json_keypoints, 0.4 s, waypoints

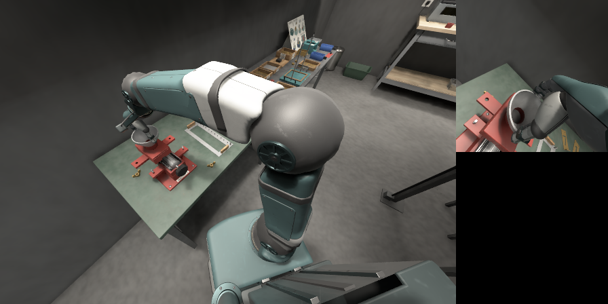R 470 351 245, 1 -1 -100, 76 64 0, 84, tips 16 -2 124, 21 97 125, 4 98 125. Base. Camera 13 154 648, 59 -15 -79, -25 -97 0
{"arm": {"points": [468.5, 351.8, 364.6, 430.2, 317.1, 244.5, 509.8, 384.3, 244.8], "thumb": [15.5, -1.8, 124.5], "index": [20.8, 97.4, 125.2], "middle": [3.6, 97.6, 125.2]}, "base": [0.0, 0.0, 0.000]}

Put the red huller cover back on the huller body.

{"arm": {"points": [448.3, 312.4, 344.1, 414.7, 282.8, 224.2, 484.9, 338.3, 224.2], "thumb": [19.2, 57.1, 112.4], "index": [20.0, 58.3, 122.5], "middle": [4.0, 75.5, 123.3]}, "base": [0.3, 0.0, 0.000]}
